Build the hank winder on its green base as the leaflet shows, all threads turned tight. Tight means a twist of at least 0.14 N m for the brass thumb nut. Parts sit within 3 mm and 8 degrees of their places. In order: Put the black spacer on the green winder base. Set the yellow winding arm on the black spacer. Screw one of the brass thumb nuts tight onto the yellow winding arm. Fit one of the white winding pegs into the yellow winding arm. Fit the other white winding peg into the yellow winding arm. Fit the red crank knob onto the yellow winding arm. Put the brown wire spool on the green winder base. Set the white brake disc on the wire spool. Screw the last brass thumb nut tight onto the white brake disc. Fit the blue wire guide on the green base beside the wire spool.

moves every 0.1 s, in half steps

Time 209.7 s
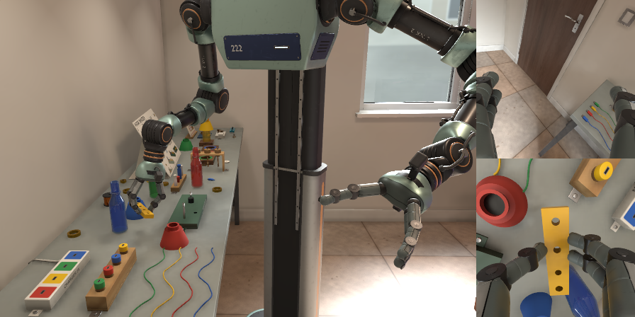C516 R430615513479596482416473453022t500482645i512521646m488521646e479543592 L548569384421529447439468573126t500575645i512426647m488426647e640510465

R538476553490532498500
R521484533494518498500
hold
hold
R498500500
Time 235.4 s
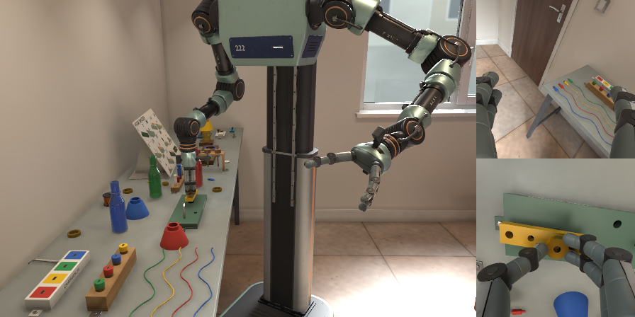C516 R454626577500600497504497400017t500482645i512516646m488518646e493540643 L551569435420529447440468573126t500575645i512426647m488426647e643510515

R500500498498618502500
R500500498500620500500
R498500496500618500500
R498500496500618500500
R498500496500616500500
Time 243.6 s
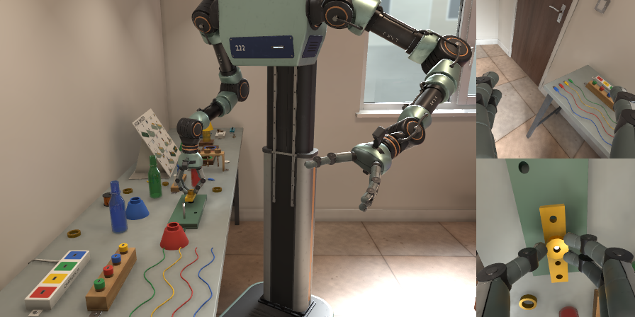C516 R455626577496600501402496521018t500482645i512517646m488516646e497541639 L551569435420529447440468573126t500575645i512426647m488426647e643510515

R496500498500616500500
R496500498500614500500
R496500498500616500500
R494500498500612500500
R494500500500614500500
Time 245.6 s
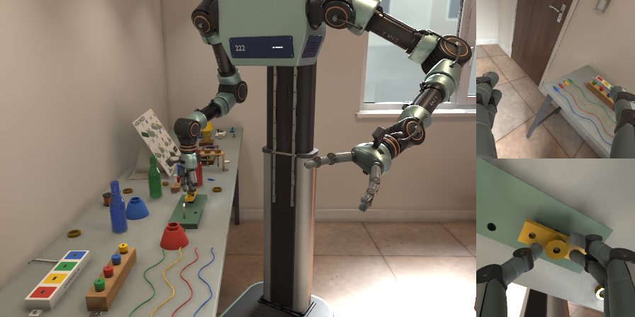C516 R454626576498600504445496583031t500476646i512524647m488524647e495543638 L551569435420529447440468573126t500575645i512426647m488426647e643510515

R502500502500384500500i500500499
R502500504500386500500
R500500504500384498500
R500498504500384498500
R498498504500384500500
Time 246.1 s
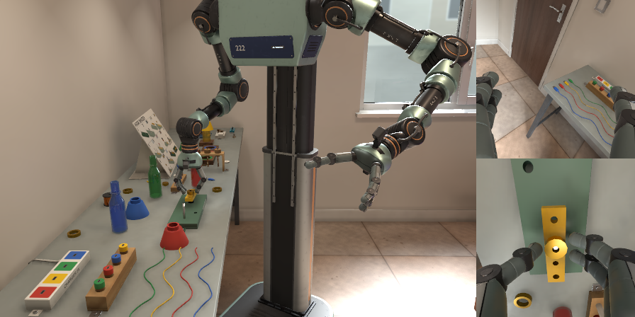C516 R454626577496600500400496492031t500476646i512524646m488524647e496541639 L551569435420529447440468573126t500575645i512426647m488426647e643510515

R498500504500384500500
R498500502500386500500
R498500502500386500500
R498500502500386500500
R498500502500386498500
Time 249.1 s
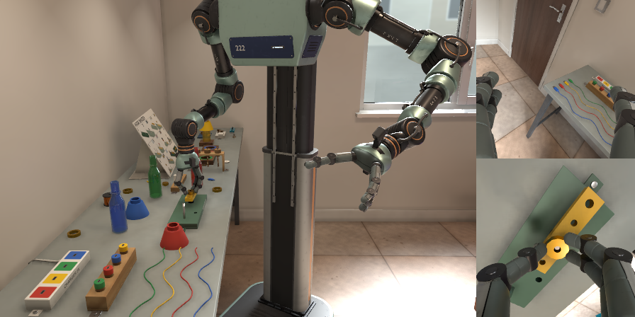C516 R454626576503600502582497557019t500482645i512518647m488519647e492543639 L551569435420529447440468573126t500575645i512426647m488426647e643510515

R498500502500594500500t500514495i500492496m500489496
R500500502498610500500i500492497
R500500502498614500500i500491497m500489497
R500498502500612500500t500513495
R500498500500612500500t500515494i500490496m500488496
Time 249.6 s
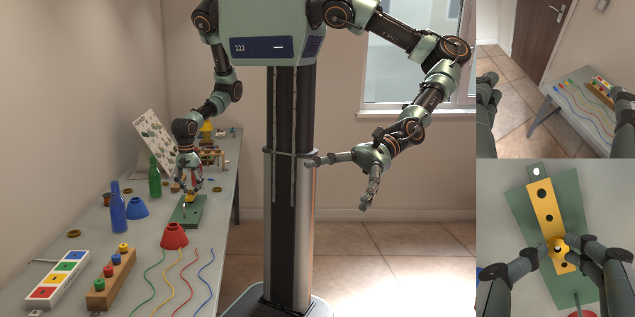C516 R453626577503600499592497461017t500483645i512517646m488517647e491542641 L551569435420529447440468573126t500575645i512426647m488426647e643510515

R500500500498616500500t500517493i500488496m500487495
R500500500498618500500
R500498498500618500500
R500500498500616500500
R500500498498620500500
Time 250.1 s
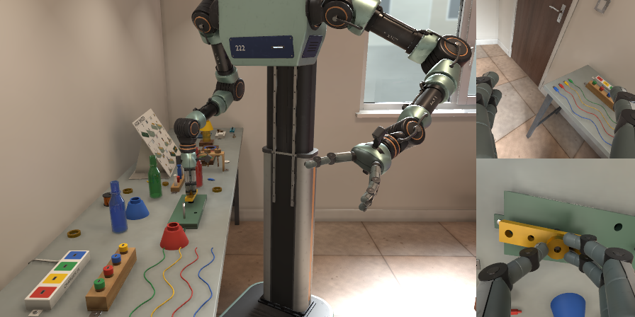C516 R454627577500600497508497400016t500483645i512517646m488517646e492541643 L551569435420529447440468573126t500575645i512426647m488426647e643510515

R500498498498618500500
R498500496500618500500
R498500496500618500500
R498498496500618502500
R496500496500618502500
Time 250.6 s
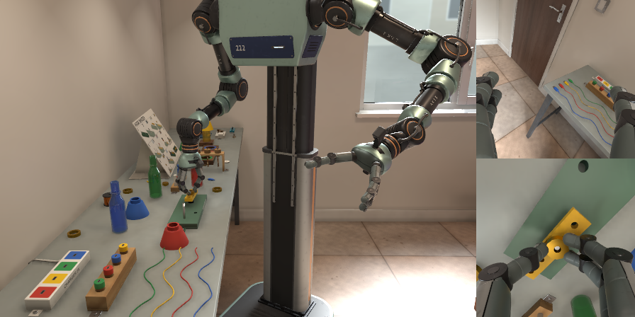C516 R455627577497600498421497438016t500483645i512517646m488517646e496541641 L551569435420529447440468573126t500575645i512426647m488426647e643510515

R496500496500618500500
R496500498500616500500
R496500498500618502500
R494500498500618502500
R494500498500616502500
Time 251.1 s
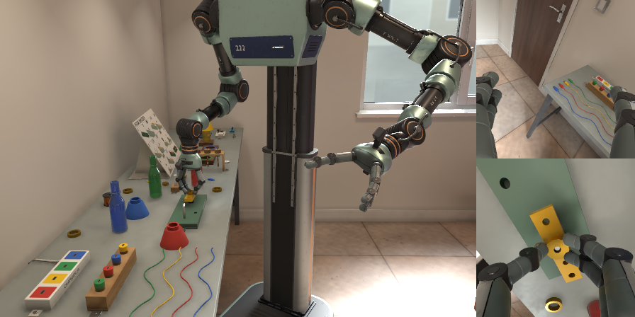C516 R454627576497600502414496551016t500483645i512516646m488517646e497542638 L551569435420529447440468573126t500575645i512426647m488426647e643510515

R494500500500620500500
R494500500500614500500
R494500500500612500500
R496500502500612502500
R496500502500612502500
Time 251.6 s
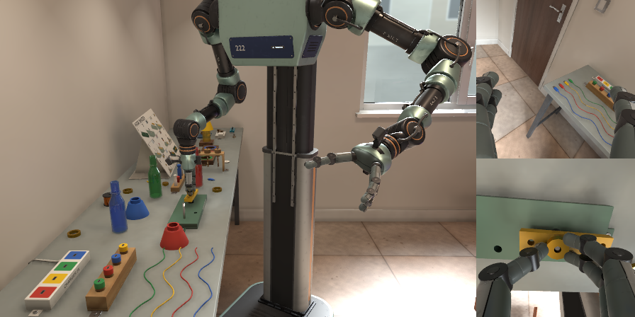C516 R454627576500600503503497600016t500483645i512517646m488517646e494543638 L551569435420529447440468573126t500575645i512426647m488426647e643510515

R496500502500588500500
R498500502500544500500
hold
hold
R498498502t500513495i500491497m500490497
R498498502500498498500t500504498i500497499m500497499
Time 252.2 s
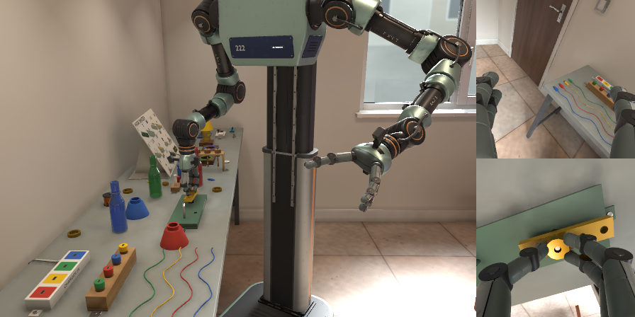C516 R454627576501600503532497595016t500483645i512517646m488517646e493543638 L551569435420529447440468573126t500575645i512426647m488426647e643510515

R498498502500494500500t500499500i500501500m500501500
R498498502500484500500t500498500i500502500m500502500
R500498502500448500500t500497500i500503500m500503500
R500498502500408500500t500496500i500504500m500504500
R500498500500388500500t500494500i500504500m500505500
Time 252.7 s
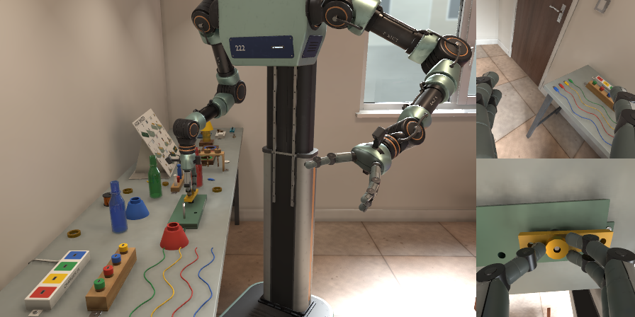C516 R454626576500600504505496600023t500480646i512520646m488521647e494543638 L551569435420529447440468573126t500575645i512426647m488426647e643510515

R500498502500382500500m500503500
R500498502500384500500t500498500i500502500
R502500502500384500500
R502500502500384500500
R500500504500382498500
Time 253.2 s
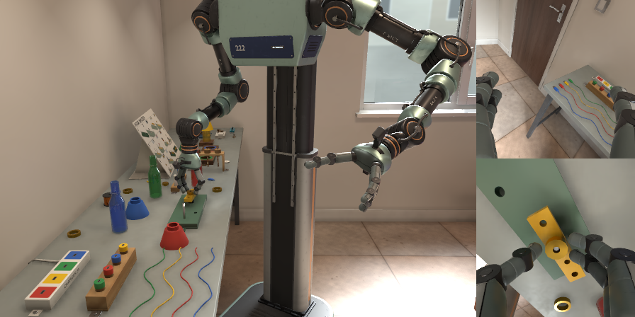C516 R454626576496600502409496541031t500475646i512523646m488524647e497542638 L551569435420529447440468573126t500575645i512426647m488426647e643510515

R498500504500384498500
R498500504500382500500
R498500504500382500500
R498498502500384500500
R498498502500382500500
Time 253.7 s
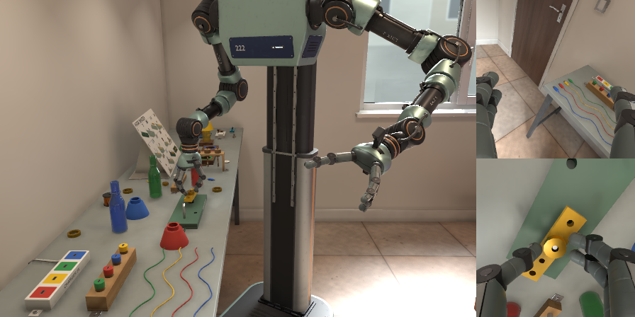C516 R454626577497600498420496440031t500475646i512523646m488524647e496541641 L551569435420529447440468573126t500575645i512426647m488426647e643510515

R498500502500382500500
R498500502500384498500
R498500502500382498500
R498500502500382500500
R498500502500384500500
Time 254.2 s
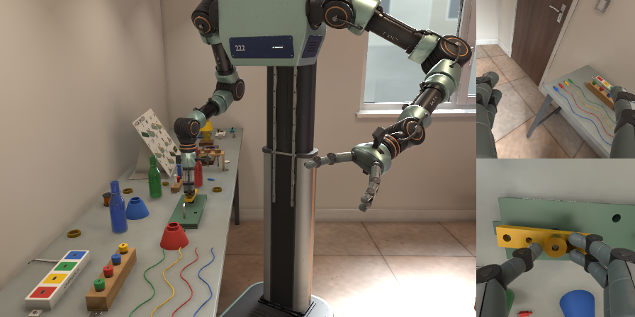C516 R454626577500600496506496400031t500475646i512523646m488524647e492541643 L551569435420529447440468573126t500575645i512426647m488426647e643510515

R498500500500382500500
R498500500500392500500
R498498500500430500500
hold
R498498502500496500500
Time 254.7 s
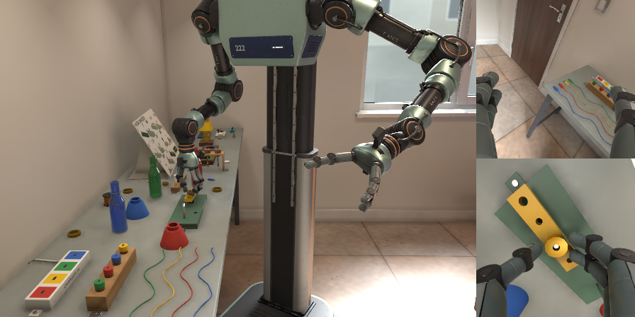C516 R454626577503600498579497439031t500475646i512523646m488524647e491541642 L551569435420529447440468573126t500575645i512426647m488426647e643510515

R498500502
hold
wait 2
R500500500t500505500i500495500m500495500
R502500500500502500500
R500500500500504500500t500505500m500495500
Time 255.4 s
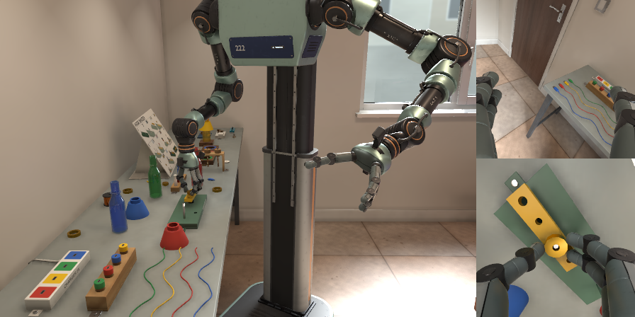C516 R454626577502600498578497438024t500479646i512520647m488520647e491541642 L551569435420529447440468573126t500575645i512426647m488426647e643510515

R500500502t500501500i500495500m500495500
R500502502498504500500i500495500m500495500
R500502502498508500500i500498500m500495500
R500500502500518500500i500501500m500494500
R500500502500532500500t500507498i500496499m500496499
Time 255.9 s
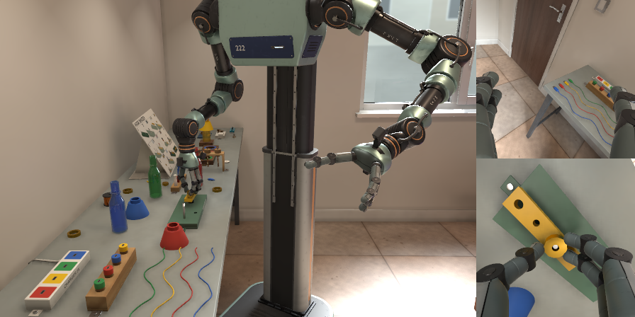C516 R454627576502600497571497430021t500478646i512518647m488516648e491541642 L551569435420529447440468573126t500575645i512426647m488426647e643510515

R500500502500560500500t500517494i500488496m500489495
R500500504500586498500t500520492i500485495m500487494
R500500502500598498500t500521491i500486494m500486493
R502500502500602500500t500522490i500484494m500484493
R502500502500604500500t500523490i500483493m500484493
